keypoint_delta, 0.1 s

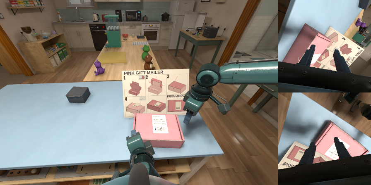R 219 386 308, 0 100 0, -69 0 -73, 50. L -11 430 231, -13 59 80, -36 -78 52, 50. Base. Head 0 39. Camera 585, 0 63 78, 100 0 0

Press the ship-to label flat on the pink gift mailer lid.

done
